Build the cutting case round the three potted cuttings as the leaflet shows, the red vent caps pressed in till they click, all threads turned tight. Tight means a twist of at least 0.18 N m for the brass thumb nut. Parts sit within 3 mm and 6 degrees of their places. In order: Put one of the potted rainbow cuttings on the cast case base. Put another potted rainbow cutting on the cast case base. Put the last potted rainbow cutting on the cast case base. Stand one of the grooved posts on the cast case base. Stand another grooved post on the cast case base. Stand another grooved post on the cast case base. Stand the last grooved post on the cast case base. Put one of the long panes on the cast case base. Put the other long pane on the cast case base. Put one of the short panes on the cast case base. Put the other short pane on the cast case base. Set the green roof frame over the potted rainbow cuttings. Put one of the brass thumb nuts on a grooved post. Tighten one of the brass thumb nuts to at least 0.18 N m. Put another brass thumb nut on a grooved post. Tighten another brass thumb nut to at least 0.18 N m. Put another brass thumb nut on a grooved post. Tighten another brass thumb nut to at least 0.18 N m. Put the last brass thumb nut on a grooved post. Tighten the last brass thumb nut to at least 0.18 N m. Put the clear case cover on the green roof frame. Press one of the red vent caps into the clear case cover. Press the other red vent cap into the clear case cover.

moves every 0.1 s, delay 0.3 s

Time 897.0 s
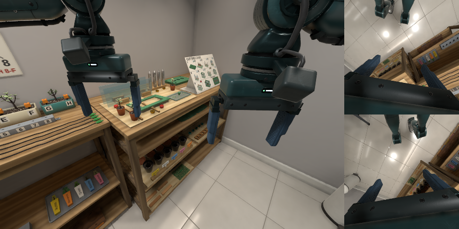C530 R533547303500600500400500505110e603504277 L463540318500600501400500505110e400498280 E503530

hold
R500498500 L500498500
R500494500e500494500 L500494500e500494500
R500488500e500487500 L500487500e500487500
R500481500e500481500 L500481500e500481500
R500476500e500478500 L500476500e501478500
R500473500e499476500 L500473500e501476500
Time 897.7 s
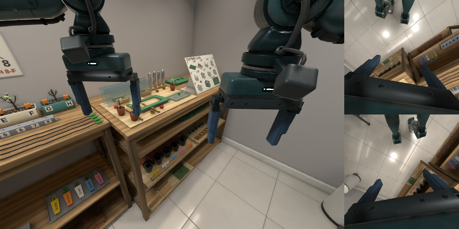C530 R533547303500600500400500505110e603504276 L463540318500600501400500505110e400498280 E503530

R500474500e499476500 L500474500e501476500
R500477500e500477500 L500477500e500478500
R500478500e500478500 L500479500e500478500
R500479500e500478500 L500479500e500478500
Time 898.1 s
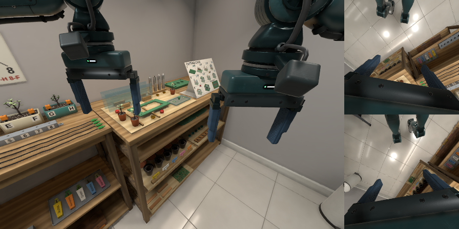C530 R533545303500600500400500505110e603504276 L463538318500600501400500505110e400497280 E503530

R500478500e500478500 L500478500e500478500
R500478500e500478500 L500478500e500478500
R500478500e500478500 L500478500e500478500
R500479500e500479500 L500479500e500478500
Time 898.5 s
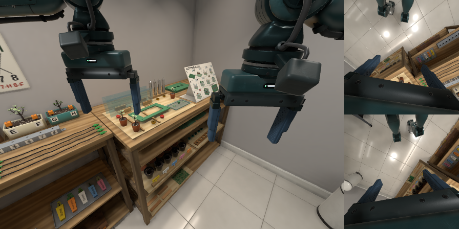C530 R533545303500600500400500505110e602504276 L463538318500600501400500505110e400497280 E503530

R500479500e500479500 L500478500e500479500
R500480500e500479500 L500480500e500479500
R500479500e500479500 L500480500e500479500
R500479500e500479500 L500480500e500479500
